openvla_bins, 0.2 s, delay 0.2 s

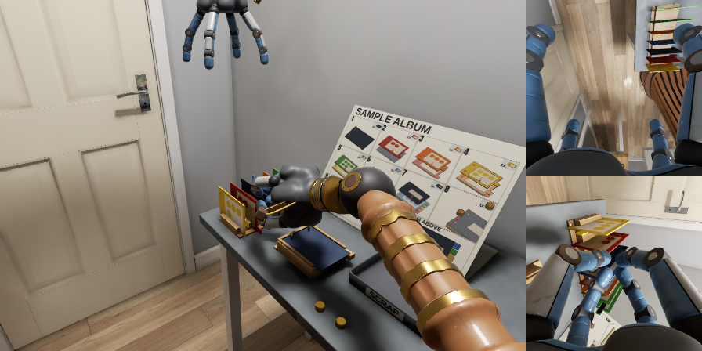R 6 46 733, -54 7 84, 38 -87 31, 17, tips 0 -20 178, 16 0 177, 0 16 177, -17 0 177. L -105 -319 876, 0 89 45, 97 10 -21, 195, tips 0 110 179, 110 0 179, 0 -110 179, -110 0 179. Base. Camera 496, 0 -89 -45

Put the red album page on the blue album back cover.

129 128 128 128 128 128 28 128 127 129 132 128 130 128 132 130 124 128 130 128 128 128 128 128 128 255 128 128 128 128 128 128 128 128 128 128 128 128 128 128 128
